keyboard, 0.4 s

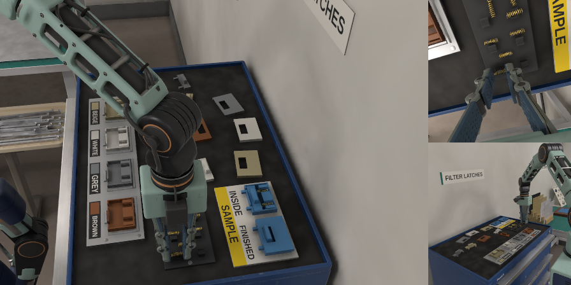R -50 679 476, 0 100 0, 98 0 17, 23. Camera 716, 2 67 74, 100 -2 0

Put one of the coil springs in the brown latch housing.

> a14 r16 w14 l2 x1
